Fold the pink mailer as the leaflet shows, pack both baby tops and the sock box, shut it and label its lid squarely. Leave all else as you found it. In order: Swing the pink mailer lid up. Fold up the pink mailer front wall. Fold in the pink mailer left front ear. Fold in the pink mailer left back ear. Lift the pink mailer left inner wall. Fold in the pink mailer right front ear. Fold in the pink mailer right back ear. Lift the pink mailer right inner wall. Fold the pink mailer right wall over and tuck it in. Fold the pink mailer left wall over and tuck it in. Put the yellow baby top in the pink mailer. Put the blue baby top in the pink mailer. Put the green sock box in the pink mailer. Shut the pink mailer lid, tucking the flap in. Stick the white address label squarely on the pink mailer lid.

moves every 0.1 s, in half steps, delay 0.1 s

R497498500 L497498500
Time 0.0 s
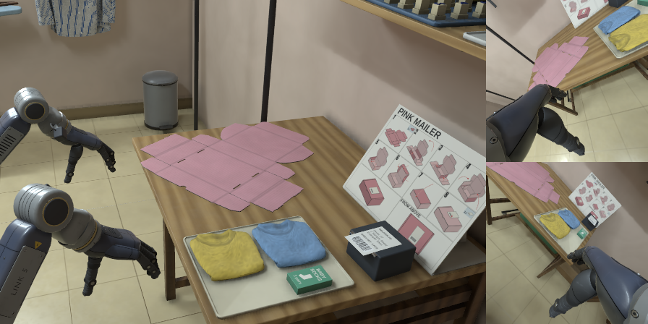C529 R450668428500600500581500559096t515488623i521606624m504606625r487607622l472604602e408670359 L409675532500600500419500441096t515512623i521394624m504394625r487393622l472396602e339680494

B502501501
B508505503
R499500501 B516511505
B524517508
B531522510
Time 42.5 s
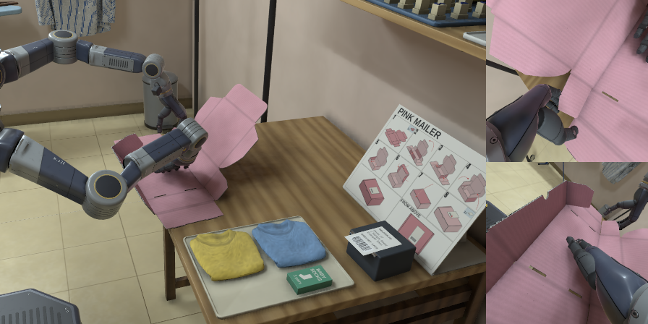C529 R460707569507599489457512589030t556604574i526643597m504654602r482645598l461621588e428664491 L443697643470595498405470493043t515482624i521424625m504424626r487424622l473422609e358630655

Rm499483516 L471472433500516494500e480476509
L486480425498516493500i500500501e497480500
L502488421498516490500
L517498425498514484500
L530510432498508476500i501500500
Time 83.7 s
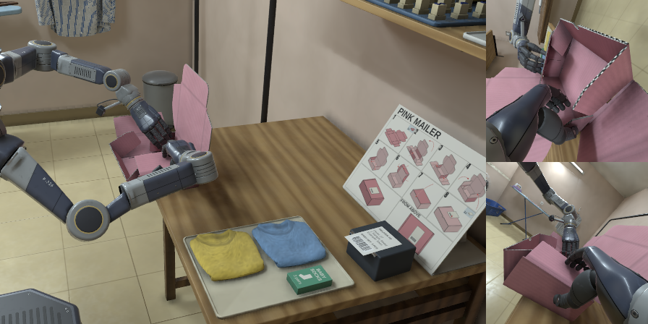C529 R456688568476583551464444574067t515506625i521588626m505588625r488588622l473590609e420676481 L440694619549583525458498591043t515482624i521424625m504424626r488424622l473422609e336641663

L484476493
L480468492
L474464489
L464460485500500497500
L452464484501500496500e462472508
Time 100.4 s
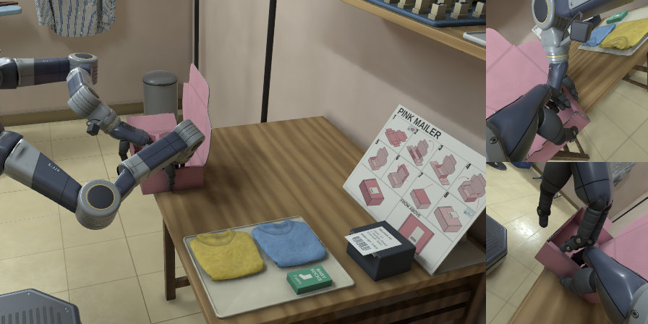C529 R455701565500600500457500590008t516542625i520566625m504564624r486562620l473564609e426666483 L435686563513599500402513489044t515483624i521423626m504424625r487424622l473422609e379642636

Rr500496500
hold
Rt501502499m500499500r500497499
Rt501503499i500498500m500497500r501497499 Li500495501
Ri500496499m500495499r501497499
Ri500495499m500495499r501496499 Li500496501
R504500499t501504498i500495499m500495499
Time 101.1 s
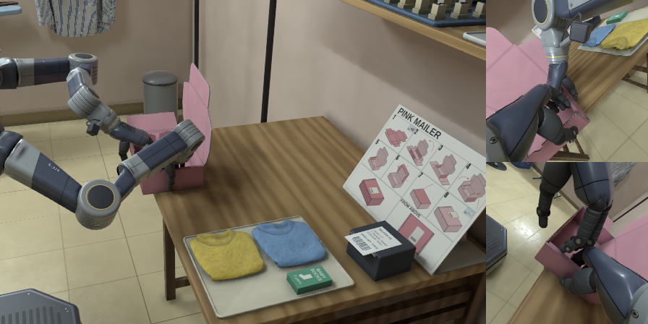C529 R455701565500600500457500590007t517541624i520564625m504562624r487559620l473563609e426666483 L435686563514599500402514489044t515483624i521423626m504424625r487424622l473422609e379642636

Ri500495499m500495499
Ri500495499m501495499
Rt500506498i500495499m501495498r500497499
Ri500494499m501495498 Li500497500
Rt500507498m500495498r500498499
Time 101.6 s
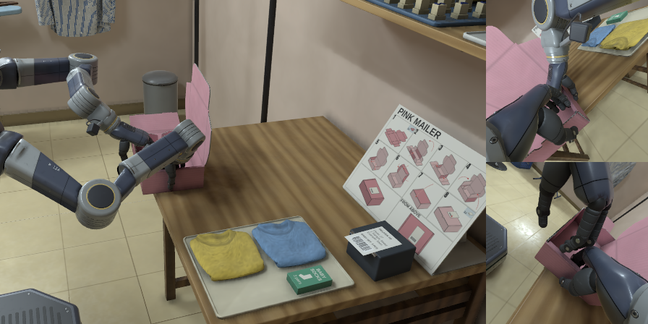C529 R456701565500600500457500590005t517540624i521562625m504560624r487557620l473563609e427666483 L435686563514599500402514489044t515483624i521423626m504424625r487424622l473422609e379642636

Rt499509497i500496499m500498500r501502501l500496500 L497520503t500506500i500491500m500494500r500493500l500494500
Rt501524489i500489496m500496499r501501501 L496498501t500512500i500483500m500487500r500487500l500490500e506482494
Rt503536479i499481492m500491496r501499500 L497474506503502508500i500481500m500489500
Rt504537477i499479491m500490495r501497499 L497458517500508500500i500490499
Rt504536478m500489495 L491456533497516494500i500503500
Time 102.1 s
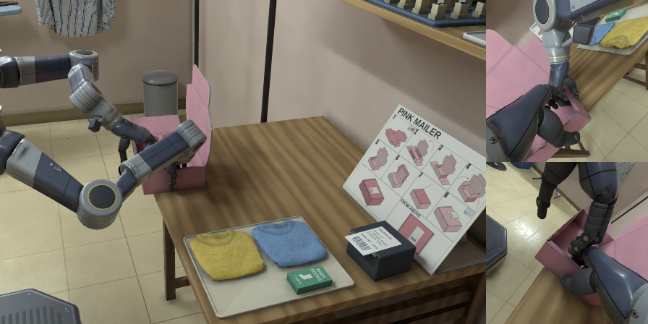C529 R457702565500600500457500590003t517543623i520562625m504560625r488558620l473559609e426665483 L435683564510599501401510491069t515493624i521406625m504413625r487412622l472412609e379639636

Ri500478491 L485464550498526490500i500507500
L485470561497532486500
R499502501m501489495r500497499 L487474565496534487500e401506577
R497504500 L487476565496532487500e396502567
R497504500 L487476562496532485500
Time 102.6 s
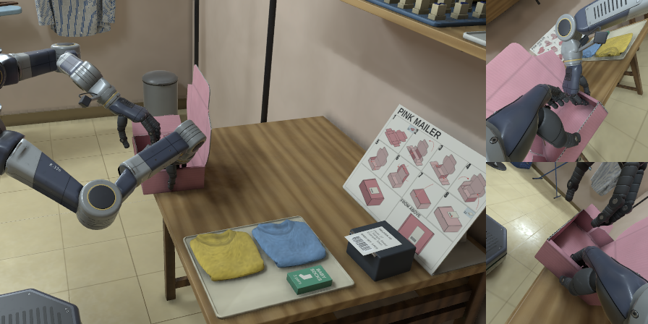C529 R456702565500600500457500590003t518543623i523561625m504559624r488558620l473559609e426666482 L432674579520598494404521516067t515495624i521412625m504412625r487411622l472412609e360639653

L488476564496534485500
L487476565497534486500
L487476568497532486500
L486482572494532486500
L481492579491530486500
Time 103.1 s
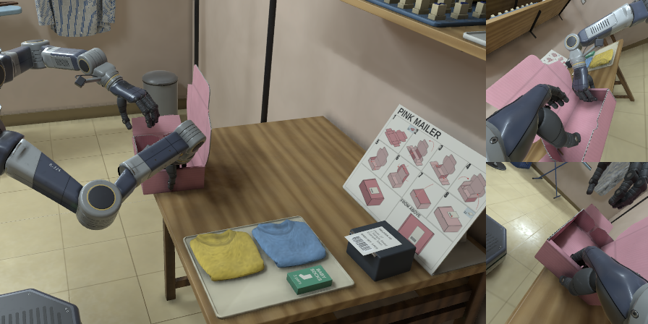C529 R456702565500600500457500590003t518543623i523561625m504559624r488557620l473559609e426666482 L429668597530594483417535543067t515495624i521412625m504412625r487411622l472412609e332641664

L473502591488528483500
L466512598486528483500e443596473
L463516601486528486500e464576471
L465518600487528485500e485556475
L465518600487528485500e503536483
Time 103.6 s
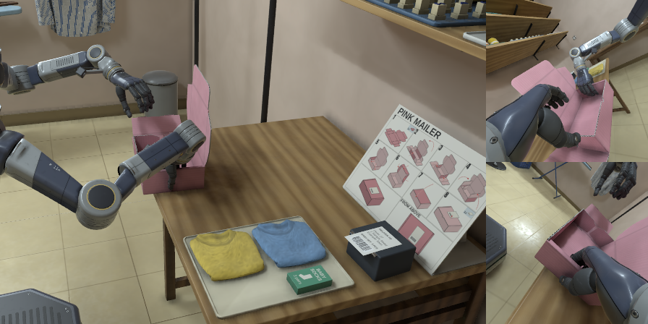C529 R456702565500600500457500590003t518543623i523561625m504559624r488557620l473559609e426666482 L421669623537585463437552557067t515495624i521412625m504412625r487411622l472412609e315662659

L465518600486528486500e520514494
L465518600487528487500e535496504
Rt502535479i497478490m501489495r500497499 L470516588489524489500e543486508
L484508546494516494500
L494502509
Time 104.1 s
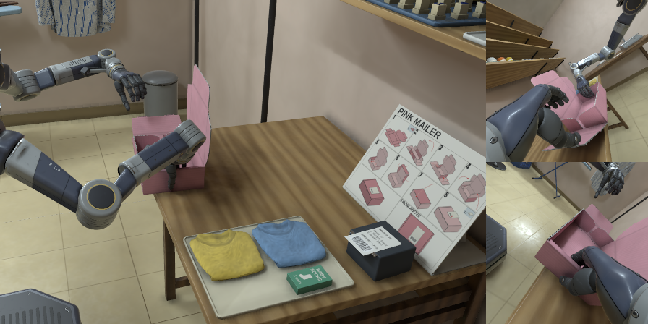C529 R456702565500600500457500590003t518543623i521561625m504559624r488557620l473559609e426666482 L412673649539574444458568561067t515495624i521412625m504412625r487411622l472412609e319667657

hold
hold
hold
L500500497
L501500496
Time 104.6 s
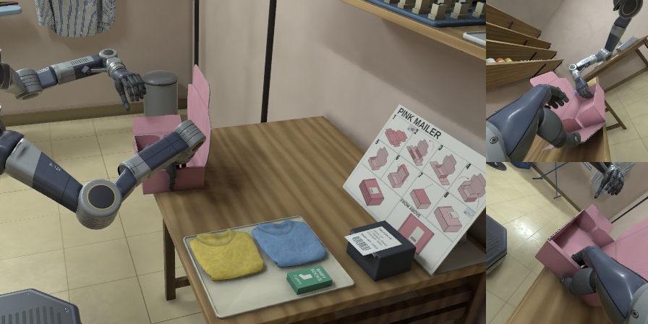C529 R456702565500600500457500590003t518543623i521561625m504559624r488557620l473559609e426666483 L412673649537574444459567562067t515495624i521412625m504412625r487411622l472412609e321666657

hold
hold
hold
L495530528500502500500
L490560560500504500500
L490568568500506500500
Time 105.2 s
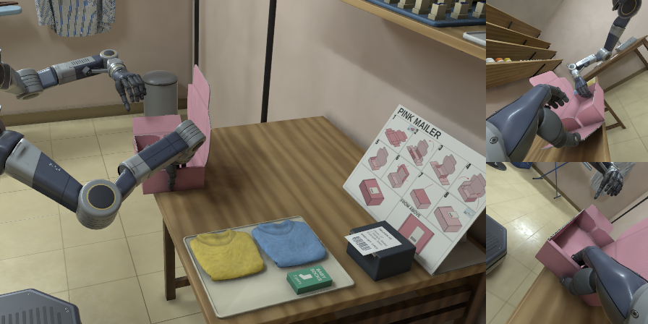C529 R456702565500600500457500590003t518543623i521561625m504559624r488557620l473559609e426666483 L412676651537574444460567562067t515495624i521412625m504412625r487411622l472412609e322666657

L490564562501506501500
L492550543510504504500
L495534520523502511500
L496524507530500518500e492476514
L497522503531500519500
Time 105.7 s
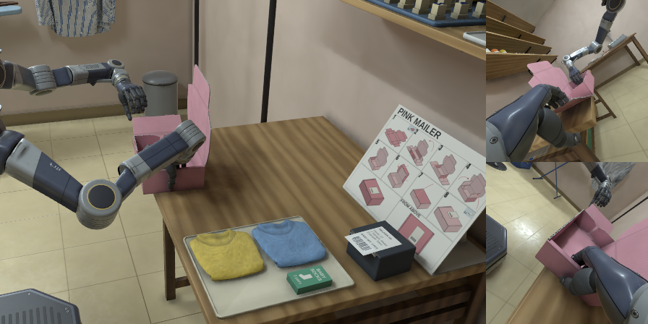C529 R456702565500600500457500590003t518543623i521561625m504559624r488557620l473559609e426666483 L409692665532579448460561568067t515495624i521412625m504412625r487411622l472412609e333661658

L508520491
L522518477500502500500
L525514471484504490500
L518506473476502485500
L511502474471500483500
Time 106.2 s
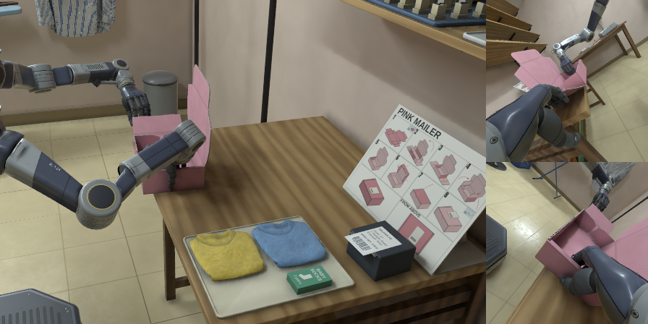C529 R456702565500600500457500590003t518543623i521561625m504559624r488557620l473559609e426666483 L413698662526585454458553574067t515495624i521412625m504412625r487411622l472412609e335661658

L511502474470500482500
L515490473474500486500
L522474469481500490500
L529462467487500493500
L533460468490500493500
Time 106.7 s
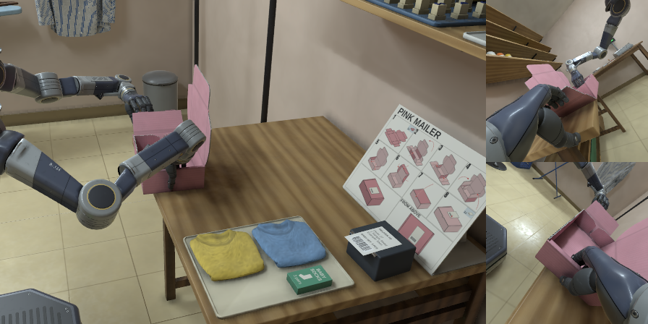C529 R456702565500600500457500590003t518543623i521561625m504559624r488557620l473559609e426666483 L418695655537567436467574558067t515495624i521412625m504412625r487411622l472412609e340667654

L538464467490500493500e518496495
Rt503534480 L542468465489500495500
L531478477493500496500
hold
L500498497
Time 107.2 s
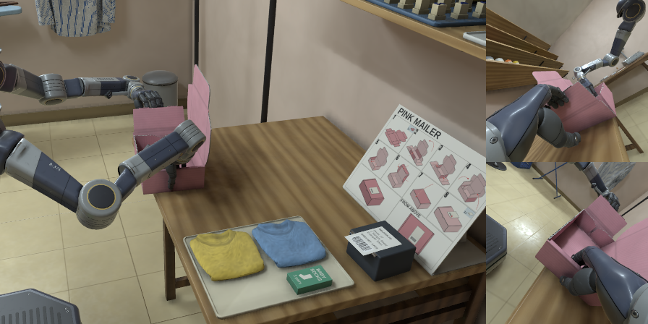C529 R456702565500600500457500590003t518543623i521561625m504559624r488557620l473559609e426666483 L428686647540559430471581551067t515495624i521412625m504412625r487411622l472412609e344667652

hold
hold
L514492483499500499500
L533484466494500497500m499499500
L540482450491502494500
L536488440491504494500
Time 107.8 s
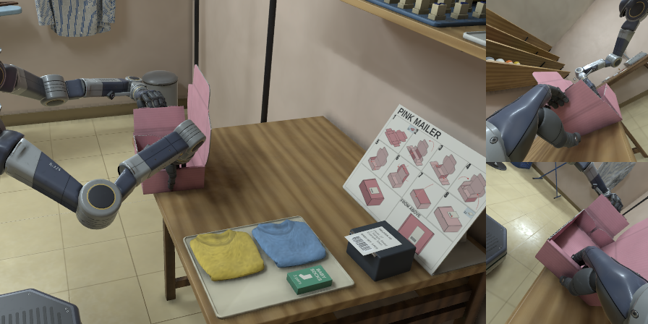C529 R456702565500600500457500590003t518543623i521561625m504559624r488557620l473559609e426666483 L432684643541557429472582550067t515495624i521413625m504412625r487411622l472412609e346668651

L530494434493506496500
L526500433497508497500m501500500e520508486
L520504439506510503500
L518508445516512507500i500498501
R499504499 L513512457521514510500
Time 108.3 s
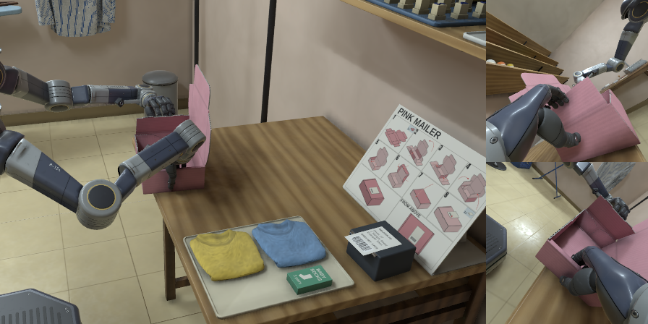C529 R456702565500600500457500590003t518543623i521561625m504559624r488557620l473559609e426666483 L440683627537554424477584549067t515495624i521413625m504412625r487411622l472412609e351670647

L508512472528512511500
L501510482531510511500
L498508487533510512500
L497508489533510512500
L497508489533508509500i500501500m500501501e511464511
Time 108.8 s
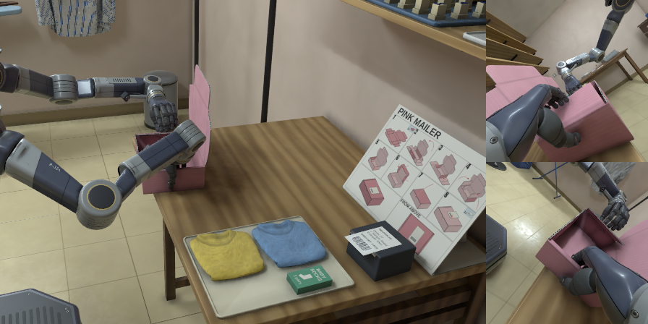C529 R456702565500600500457500590003t518543623i521561625m504559624r488557620l473559609e426666483 L442687620522575437476567571069t515495624i521411626m504411625r487411622l472412609e356664648

L497510492533506509500
Rt502533480m500488494r500497499 L496510493533506509500
L493510493533504509500m500502500
L493508493534500508500
L493512496534500508500
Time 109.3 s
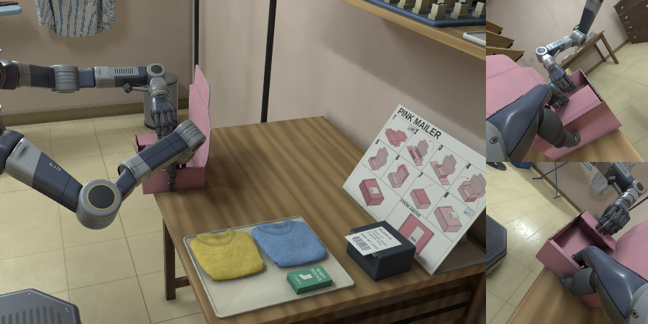C529 R456702565500600500457500590003t518543623i521561625m503559624r487557620l473559609e426665483 L441690619511592462475539588068t515495624i521412626m504411626r487411622l472412609e357656651

L494514497533500509500m501502500e510466507
L496510499524500507500
Lm501502500
hold
hold
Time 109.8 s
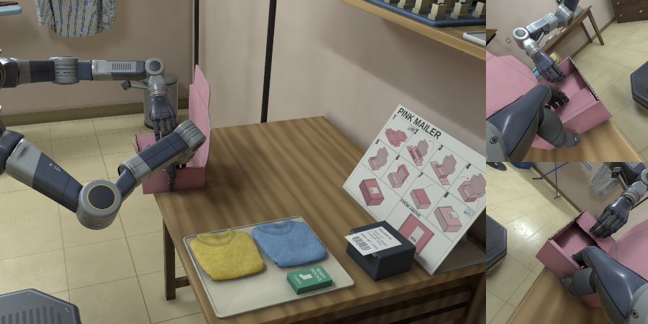C529 R456702565500600500457500590003t518543623i520561625m503559624r487557620l473559609e426666483 L440693619505599485473516595068t515495624i521412626m504411625r487411622l472412609e357650653

L499514507513500504500i500501499
L500528514524500507500
L506536517523500505500m500503499
Rt502533481m502488494r501497499 L512538517516500504500m499503500
L509526511
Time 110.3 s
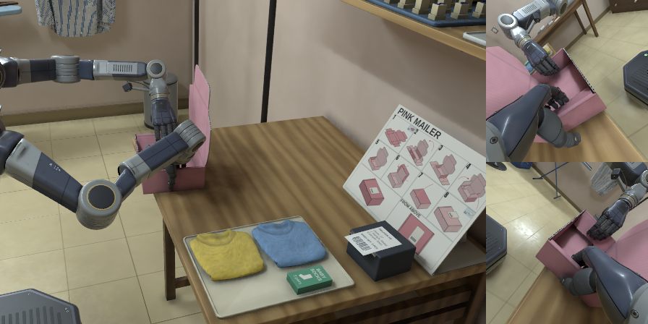C529 R456702565500600500457500590003t517543623i520561625m503559624r487557620l473559609e426666483 L440698622502600497473503596068t515495624i521412625m505412625r487411622l472412609e359648652

hold
hold
hold
Lt502483500i500514500m500499500r500514500l498508501
Lt502476501i502508502r498512502l498510502
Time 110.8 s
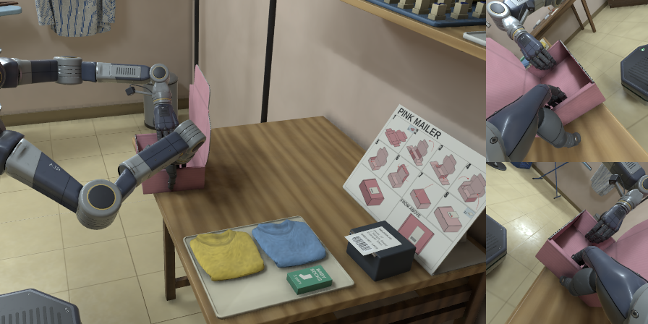C529 R456702565500600500457500590003t518543623i521561625m505559624r488557620l473559609e426666483 L441701624501600500473500596067t515495624i521412625m504413625r487411622l472412609e361649651

Lt502475500i502518498m500511500r498517498l499510501
Lt503477499i503518498m499510502r498517497l501507500
Li502518497m500517497r499517496l501505499
Lt502489498i500517495m500517495r500516495l501505499
Lt502481494i498517495m500516494r502516494l501504499
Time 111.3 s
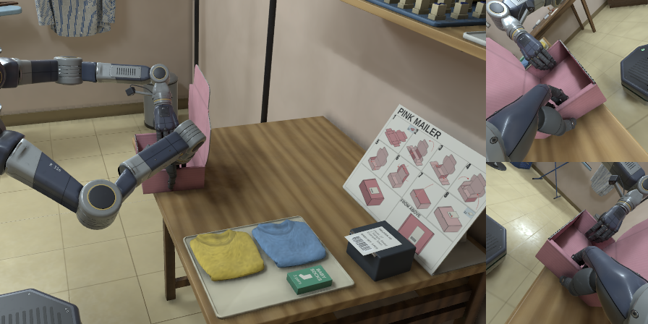C529 R456702565500600500457500590003t518543623i521561625m505559624r488557620l473559609e426666483 L441701624501600500473500596025t518466625i525429625m504424626r484430621l471426610e361649651

Lt501473491m500514495r503514495
Lt501468489i497513497m501515494
L499498501500498500500t500467487i498510497m501515493l501500500
Lt500468486i498509497m501515492
Lt498474488i498509496m501514492r501508496
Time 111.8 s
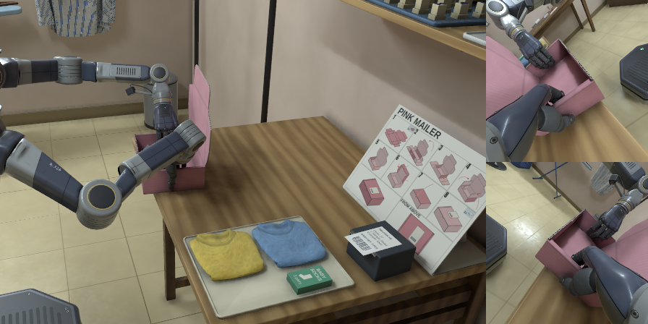C529 R456702565500600500457500590003t518542623i521561625m505559624r488556620l473559609e426666483 L441702625500600501473499596004t518458625i524439623m504440620r485439618l472430609e361648651

hold
L500496494t499488496i497497502m501494505r503495503l501505500
Lt502472487i497505500m501498504r503496503
Lt505460475i498514495m500503500r503500502
Li499517493m500509496r501504499
Lt506462477i499519493m500511495r501506498l500501500
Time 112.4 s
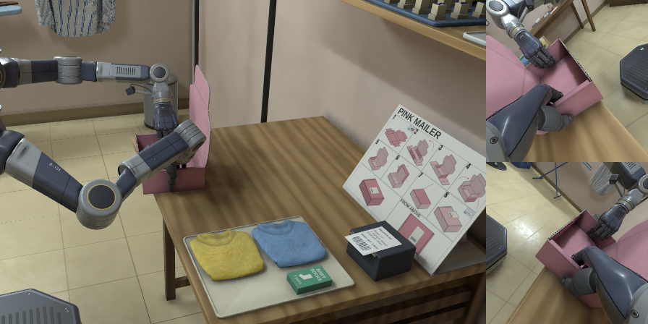C529 R456702565500600500457500590003t518542623i521561625m505559624r488556620l473559609e426666482 L441702625500600501472499596004t516456624i521437624m504436624r487436621l473435609e361648651

Lr500506498
hold
Lt506462477i499518493
Li499517493
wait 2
B502498502
B508489508
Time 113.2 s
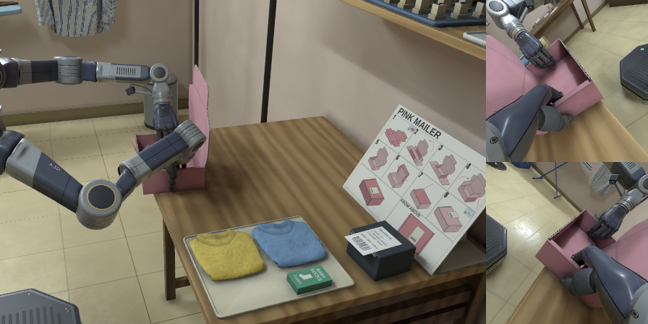C529 R456702565500600500457500590003t518542623i521561625m505559624r488556620l473559609e426666482 L441702625500600501473499596003t516456624i521438624m504437623r487437620l472436609e361648651

B517476517
Lt507463477m501510495 B525465525
B528461528
Rt501533482m499489495r500496498 B527462526
B522470521
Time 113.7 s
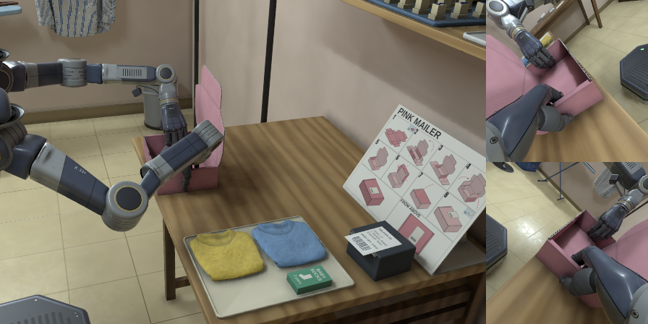C529 R466702565500600500452500588003t518542623i521561625m505559624r488556620l473559609e444665481 L448702624500600501467499594003t516456624i521438624m504438623r487437620l472436609e368648644

B513482513
hold
hold
Lt507463478m500511495
hold
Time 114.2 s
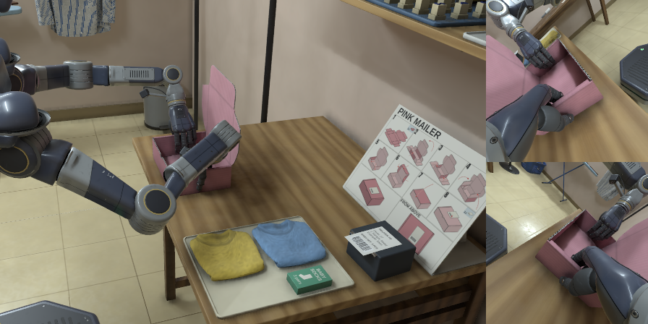C529 R476702566500600500447500585003t517542624i520560624m503558624r487556620l473559609e455666480 L454701624500600501462499593003t516456624i521438624m504438623r487437620l472436609e372648641

Rt502534481r501498499
hold
hold
hold
Rt500520491i500488496m501494497r500499500 Lt508464479
Rt500502500i500499500m500499500r500499500
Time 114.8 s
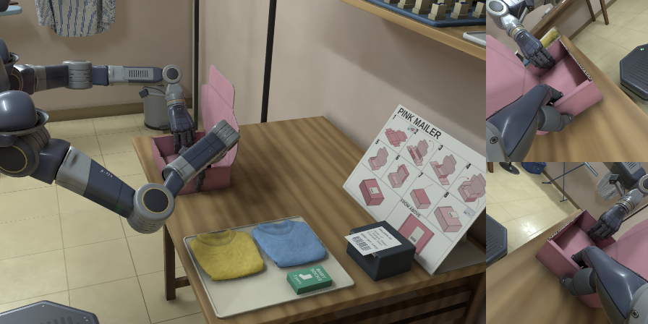C529 R476702566500600500447500585003t518542624i520560624m503558624r488556620l473559609e455666481 L454702624500600501462499593003t516456624i521438624m504438623r487437620l472436609e372648641

Rt500499500i500501500m500501500r500501500l500502500
Rt500498500i500503500m500503500r500503500l500503500
Rt500498499i500504500m500504500r500505500l500504500
Rt499491499i500508500m500507500r500508501l500508500 Li499516494m500512494r500505499
Rt498479500i500515501m500515501r500512501l499514500
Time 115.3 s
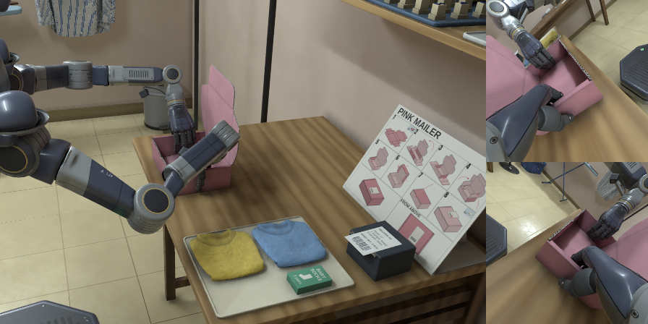C529 R476702566500600500447500585010t518537624i521564625m504561624r488559620l473562609e455666481 L454702624500600500462500593003t517456624i521438624m504438623r487437620l473436609e372648641

Rt498478499m500512501r500512501l500512500
Rt499488500i500506500m500508501r500510501l500509500 Lt506466480i499519492
Rt499498500i500499499r500506501
Ri500498500 Lt504467481r500502499
hold
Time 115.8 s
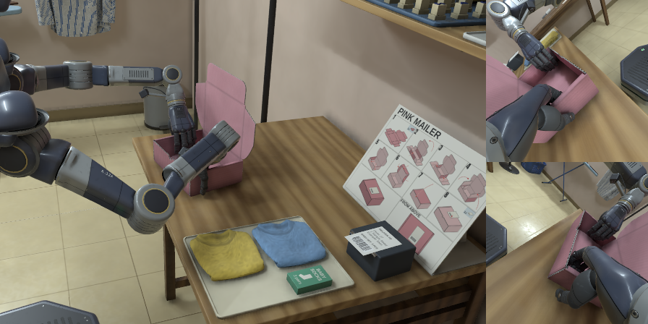C529 R476702566500600500447500585045t515516624i521577625m503575625r488574621l473577609e455666481 L455701623500600500462500593002t519455624i522436625m503439623r487441620l473436609e372648641

hold
hold
R499488499 Lt502467481r500501500
R499464499
R499446499
R499442499
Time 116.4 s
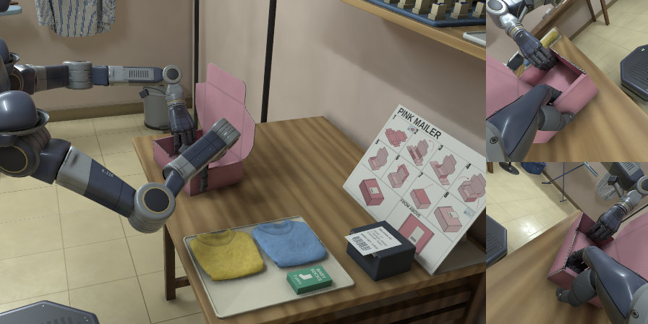C529 R476700566500600500447500585043t515518624i521576626m503575625r488576622l473578609e456664481 L454701623500600500462500593002t519455624i523436624m503439622r487441620l473436609e372648641

R497444500 Lt502468482m502511494
R494446500500502500500
R489454506501512499500e507480496
R478472512503524500500
R469482517504532501500
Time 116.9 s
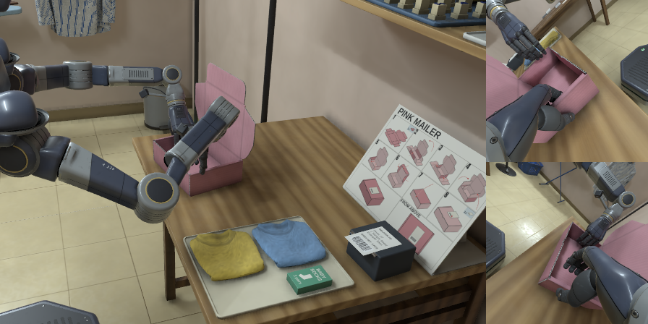C529 R475684567500600500451500587043t515518624i521576626m503575625r488576622l473578609e458658481 L455701623500600500462500593002t520455624i523436624m505439622r487441620l473436609e372648641

R465486519504536501500 Lt500468482m500511493
R466486520504536501500
R466486520506536500500
R466486520506536500500e497506492
R465486519504536501500e500502494
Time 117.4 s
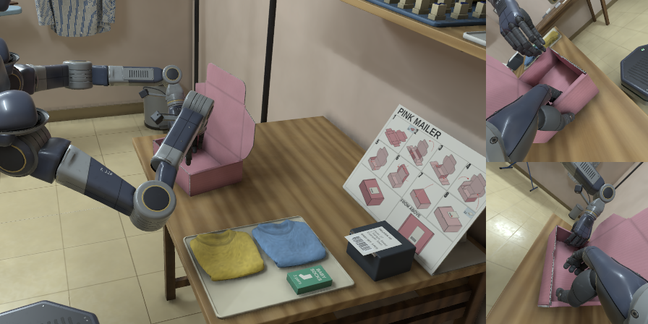C529 R467681572500600503478497598043t515518624i521576626m503575625r488576622l473578609e457662477 L454701623500600500462500593002t519455624i523436624m505439622r487441620l473436609e372648641

R465486519504536501500e501500501
R465486519506536500500
R465490525506536500500
R467496534503536500500
R468500544501536501500
